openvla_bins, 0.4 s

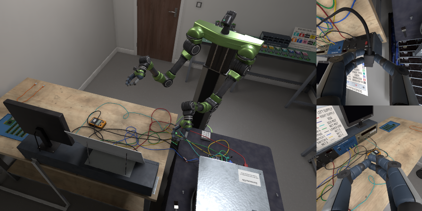R -231 -165 1415, -74 67 -5, -58 -61 54, 0, tips 0 -4 144, 12 5 146, -12 4 146. L 121 224 1259, -60 80 7, 69 56 -46, 19, tips 0 18 145, 12 -18 146, -12 -18 146. Base. Camera 2107, 8 -70 -70

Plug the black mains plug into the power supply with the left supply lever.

129 128 127 128 128 128 0 128 128 128 128 128 128 128 128 128 129 129 128 128 128 128 9 128 128 128 128 128 128 128 128 128 113 163 128
